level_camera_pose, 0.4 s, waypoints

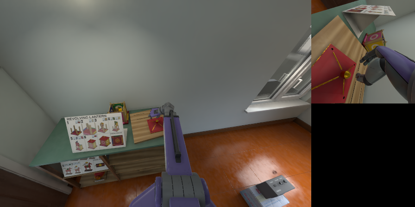R -13 726 658, -1 91 42, -100 0 -3, 35, tips 15 23 122, 24 72 123, 7 73 123, -9 31 78, -18 32 70. Base. Camera 860, 0 65 76, 100 0 0
R497681414499591542400500497035t500500500i500500500m500500500r500500500l500500500 B500500500

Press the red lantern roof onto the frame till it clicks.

R503684414494589546401500487034
